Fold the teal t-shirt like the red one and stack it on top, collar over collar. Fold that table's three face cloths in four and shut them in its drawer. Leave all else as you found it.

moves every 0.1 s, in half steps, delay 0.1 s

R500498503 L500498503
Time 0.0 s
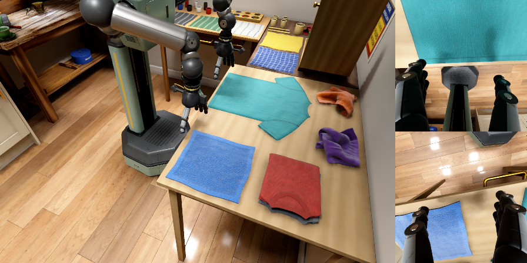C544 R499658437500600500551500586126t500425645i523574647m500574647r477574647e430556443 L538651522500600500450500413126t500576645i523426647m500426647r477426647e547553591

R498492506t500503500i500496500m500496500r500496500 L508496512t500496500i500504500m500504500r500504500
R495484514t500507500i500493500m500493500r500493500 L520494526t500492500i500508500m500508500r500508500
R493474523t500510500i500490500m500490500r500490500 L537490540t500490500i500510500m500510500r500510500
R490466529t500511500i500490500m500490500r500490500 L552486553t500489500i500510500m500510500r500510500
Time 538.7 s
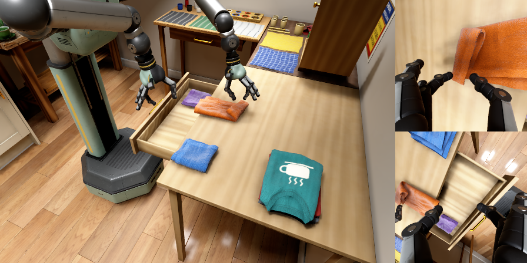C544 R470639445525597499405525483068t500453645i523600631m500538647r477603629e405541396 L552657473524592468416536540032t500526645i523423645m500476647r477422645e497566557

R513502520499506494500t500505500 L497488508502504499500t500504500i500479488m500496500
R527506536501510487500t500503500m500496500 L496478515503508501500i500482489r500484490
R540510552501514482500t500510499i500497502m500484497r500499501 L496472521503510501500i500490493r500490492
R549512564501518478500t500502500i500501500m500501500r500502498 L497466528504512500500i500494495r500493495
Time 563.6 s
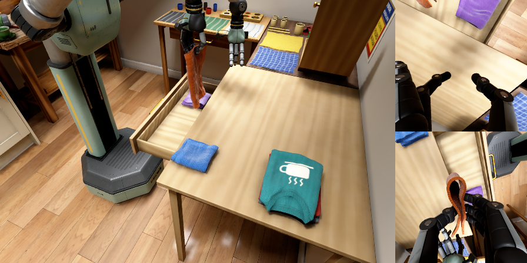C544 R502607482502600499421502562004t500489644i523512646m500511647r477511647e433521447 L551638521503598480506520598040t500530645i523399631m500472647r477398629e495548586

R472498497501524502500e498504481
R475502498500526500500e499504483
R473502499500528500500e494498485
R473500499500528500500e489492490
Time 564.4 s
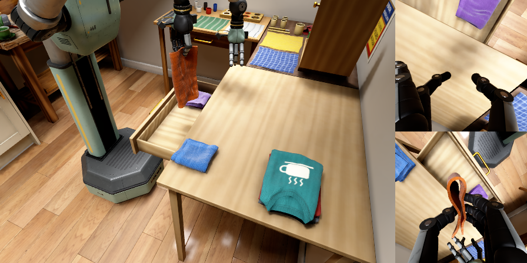C544 R490607481500600500453500588004t500489645i523512646m500511647r477511647e428520439 L551638521503598479506520598040t500530645i523399631m500472647r477398629e495548586

R478504494500526500500e494500485
R479504492500526500500e490492491
R482504493500526500500e492496492
R484506489500526500500
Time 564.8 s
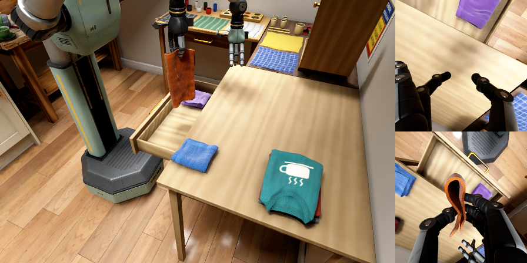C544 R486608479500600500471500596004t500489645i523512646m500511647r477511647e426519435 L551638521503598480506520598040t500530645i523399631m500472647r477398629e495548586

R490506487500526500500
R492508486500528500500
R490510487500528500500
R490512487500526500500
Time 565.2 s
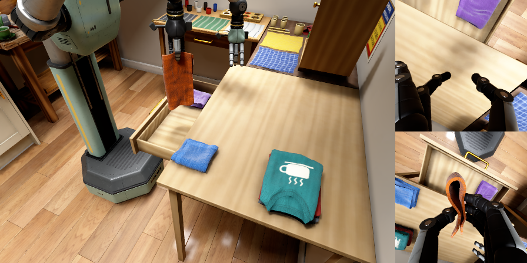C544 R484610477500600500492500600004t500489645i523512646m500511646r477511647e426521432 L551638521503598480506520598040t500530645i523399631m500472647r477398629e495548586

R490514487500526500500
R490518487500526500500
R490518487500526500500
R493518488500526500500
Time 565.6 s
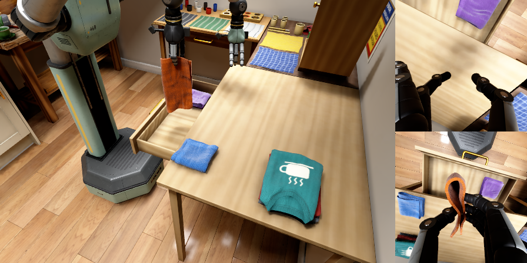C544 R483614474500600500512500599004t500489645i523512646m500511646r477511647e426524428 L551638521503598480506520598040t500530645i523399631m500472647r477398629e495548586

R493522488500526500500
R492522486500526500500
R494522485500526500500e502514488
R495518489500522500500
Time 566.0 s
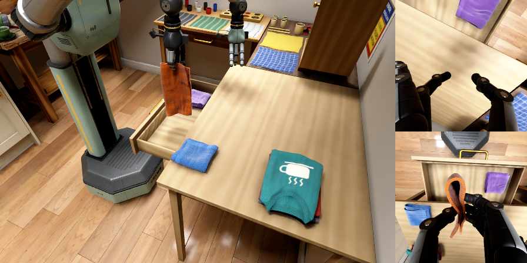C544 R482619472500600500531500595004t500489645i523512646m500511646r477511647e427527424 L551638521503598480506520598040t500530645i523399631m500472647r477398629e495548586

R495512493499514498500
R497504497499506498500
R497500499500502500500
R497498499
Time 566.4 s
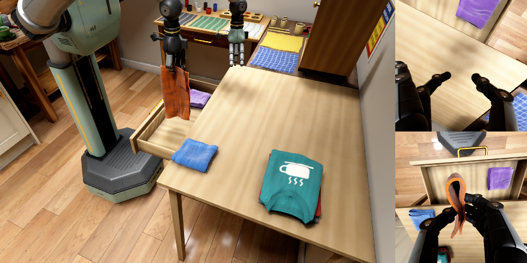C544 R481622470500600500540500592004t500489645i523512646m500511646r477511647e427529423 L551638521503598480506520598040t500530645i523399631m500472647r477398629e495548586

hold
hold
hold
hold
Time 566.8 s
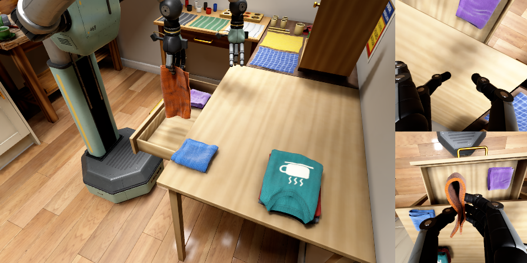C544 R481622470500600500540500592004t500489645i523512646m500511646r477511647e427529423 L551638521503598480506520598040t500530645i523399631m500472647r477398629e495548586

hold
hold
hold
hold
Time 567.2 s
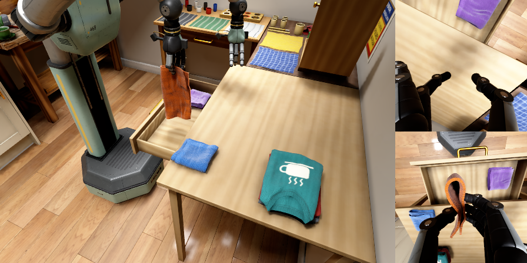C544 R481622470500600500540500592004t500489645i523512646m500511646r477511647e427529423 L551638521503598480506520598040t500530645i523399631m500472647r477398629e495548586

hold
hold
hold
hold
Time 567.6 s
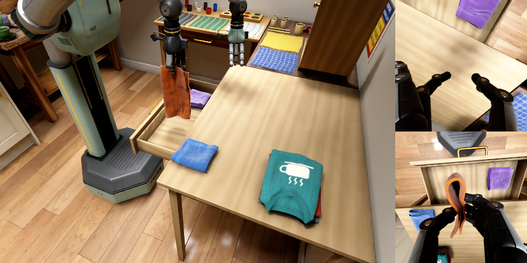C544 R481622470500600500540500592004t500489645i523512646m500511646r477511647e427529423 L551638521503598480506520598040t500530645i523399631m500472647r477398629e495548586

hold
hold
hold
hold
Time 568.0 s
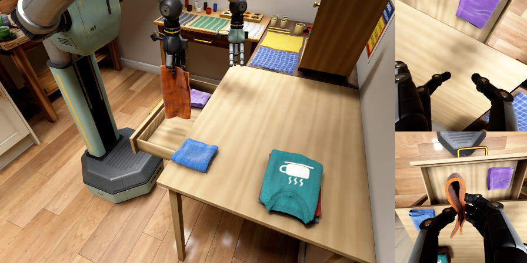C544 R481622470500600500540500592004t500489645i523512646m500511646r477511647e427529423 L551638521503598480506520598040t500530645i523399631m500472647r477398629e495548586

hold
R494504492
R491508484
R488514477
R484518472
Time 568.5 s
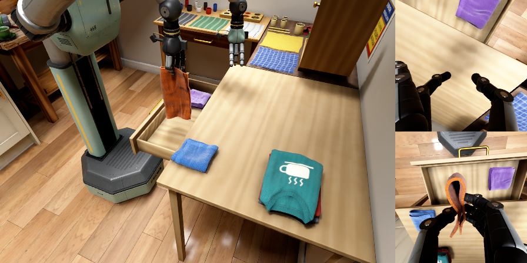C544 R481623469500600500540500592004t500489645i523512646m500511646r477511647e426530422 L551638521503598480506520598040t500530645i523399631m500472647r477398629e495548586

R484522472
R486524473
R487526475
R488526477
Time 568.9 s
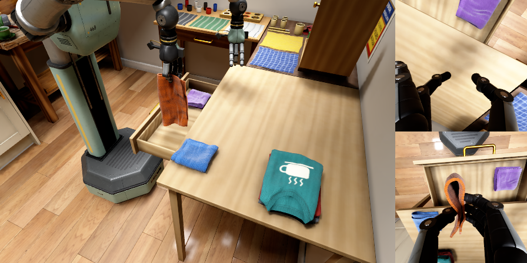C544 R478628463500600500540500592004t500489645i523512646m500511646r477511647e424532417 L551638521503598480506520598040t500530645i523399631m500472647r477398629e495548586

R488528477
R488532481
R492532491e507516495
R497534499e512516502
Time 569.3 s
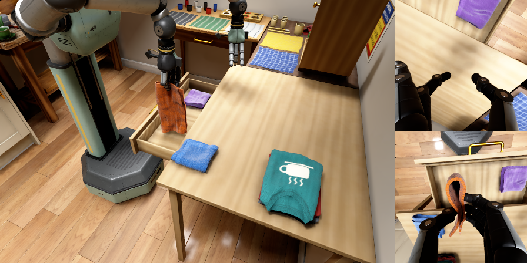C544 R476634458500600500540500592004t500489645i523512646m500511646r477511647e423536413 L551638521503598480506520598040t500530645i523399631m500472647r477398629e495548586

R502532510e518518507
R506530519e523520514
R508528523
R509526525
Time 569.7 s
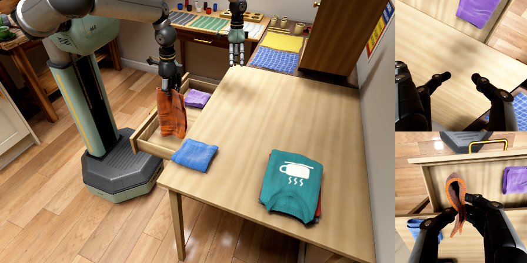C544 R477641460500600500540500592004t500489645i523512646m500511646r477511647e426540414 L551638521503598480506520598040t500530645i523399631m500472647r477398629e495548586

R509524526
R510520528
R509518531
R511518530
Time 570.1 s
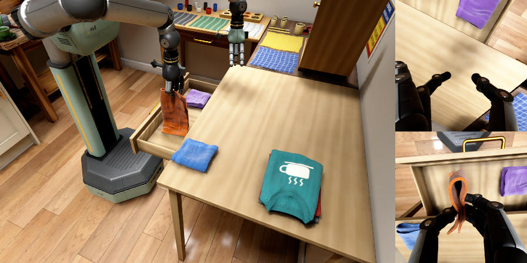C544 R479647466500600500540500592004t500489645i523512646m500511646r477511647e432543418 L551638521503598480506520598040t500530645i523399631m500472647r477398629e495548586

R511518530
R511518530
R511516530
R511518530
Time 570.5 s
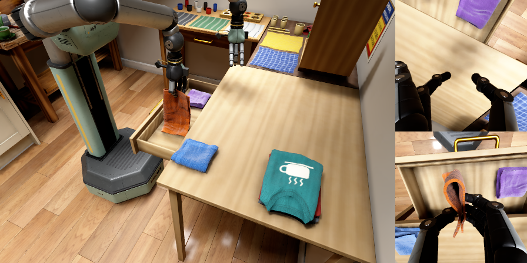C544 R482651472500600500540500592004t500489645i523512646m500511646r477511647e436547423 L551638521503598480506520598040t500530645i523399631m500472647r477398629e495548586

R511516530e520510531
R511516530
R511516530
R511516530
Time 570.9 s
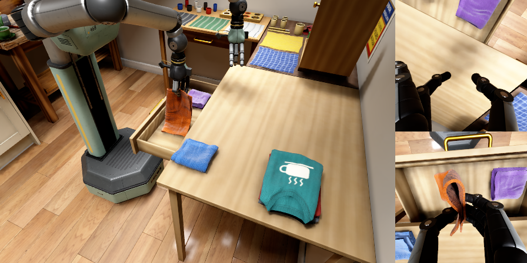C544 R485655479500600500540500592004t500489645i523512646m500511646r477511647e441549430 L551638521503598480506520598040t500530645i523399631m500472647r477398629e495548586

R511516530
R511514530
R510514533
R512514532
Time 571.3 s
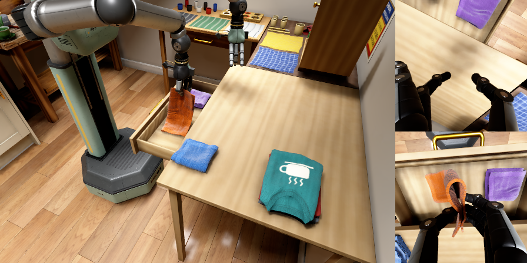C544 R488659486500600500540500592004t500489645i523512646m500511646r477511647e445553436 L551638521503598480506520598040t500530645i523399631m500472647r477398629e495548586

R511514530
R511514530
R512514532
R512514532
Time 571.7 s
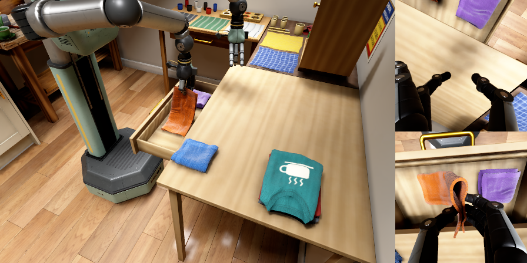C544 R491663493500600500540500592004t500489645i523512646m500511646r477511647e448557443 L551638521503598480506520598040t500530645i523399631m500472647r477398629e495548586

R512512532
R512510532e510510537
R512508532e509508540
R512508534
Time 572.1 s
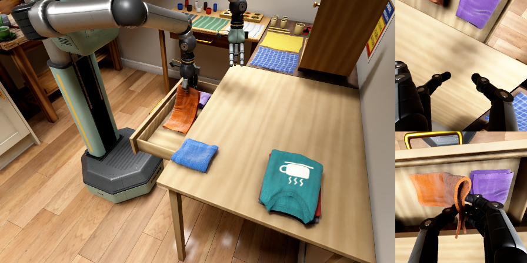C544 R494666499500600500540500592004t500489645i523512646m500511646r477511647e450560451 L551638521503598480506520598040t500530645i523399631m500472647r477398629e495548586

R511506535
R512504532
R512502534
R512500532
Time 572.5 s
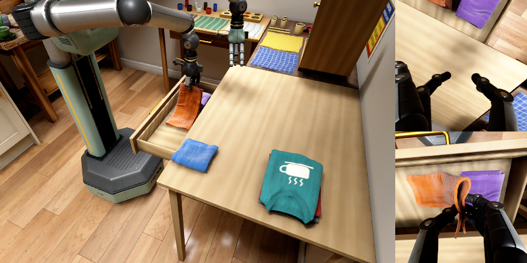C544 R498668508500600500540500592004t500489645i523512646m500511646r477511647e452562459 L551638521503598480506520598040t500530645i523399631m500472647r477398629e495548586

R509498526
R505498517
R501498508
hold
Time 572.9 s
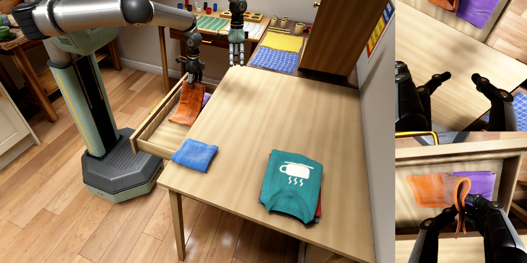C544 R500668514500600500540500592004t500489645i523512646m500511646r477511647e452564466 L551638521503598480506520598040t500530645i523399631m500472647r477398629e495548586

hold
hold
hold
R494498492502500499500
R491496484504500498500
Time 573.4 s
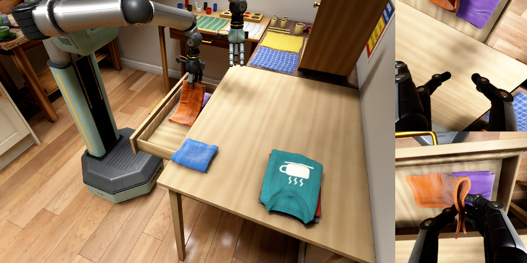C544 R501668514500600500540500592004t500489645i523512646m500511646r477511647e452564466 L551638521503598480506520598040t500530645i523399631m500472647r477398629e495548586

R487494475504500498500
R485496470504500498500
R484498468506500498500
R484500468
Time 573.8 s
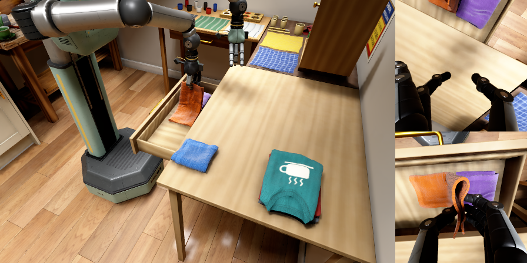C544 R499668510501600502540497592004t500489645i523512646m500511646r477511647e452563458 L551638521503598480506520598040t500530645i523399631m500472647r477398629e495548586

R485502470504500498500e494492466
R485502470504500498500e493496464
R485502470506502498500e491500460
R485506470506502498500e490504456
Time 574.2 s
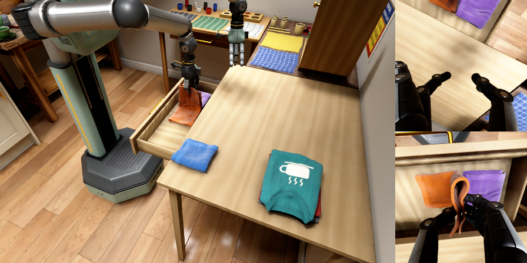C544 R496668503502600505539494592004t500489645i523512646m500511646r477511647e450561449 L551638521503598479506520598040t500530645i523399631m500472647r477398629e495547586

R484510468506500498500
R485512470507500497500
R485514471507500497500
R484516474507500497500
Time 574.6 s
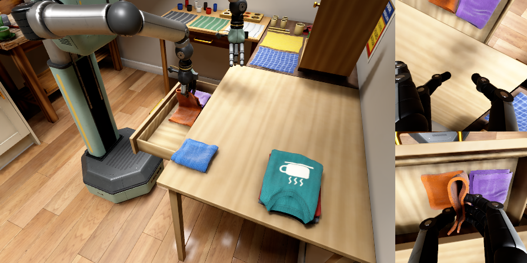C544 R493670497504599509540490591004t500489645i523512646m500511646r477511647e447562439 L551638521503598480506520598040t500530645i523399631m500472647r477398629e495548586

R487518475507500497500
R487520475507500497500
R488520477506500498500
R489522479506500498500
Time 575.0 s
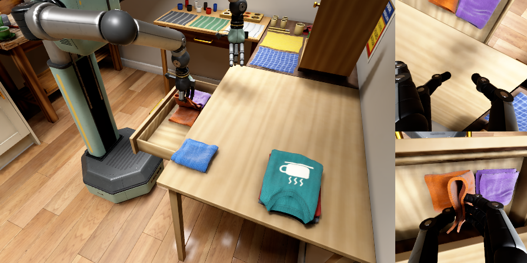C544 R491675491507599515540483590004t500489645i523512646m500511646r477511647e444566430 L551638521503598480506520598040t500530645i523399631m500472647r477398629e495548586

R489522479506500498500
R489522479506500498500
R489524479506500498500
R489524481507500497500
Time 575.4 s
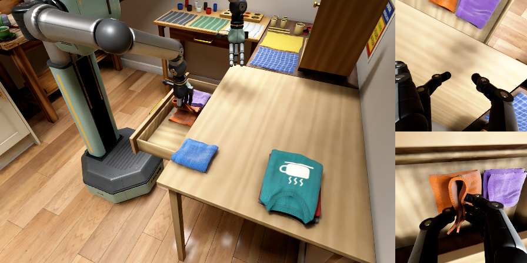C544 R489680487508598519539479590004t500489645i523512646m500511646r477511647e442569424 L551638521503598480506520598040t500530645i523399631m500472647r477398629e495548586

R489524481507500497500
R489526481507500497500e489516479
R490526482507500495500
R492524486507500495500
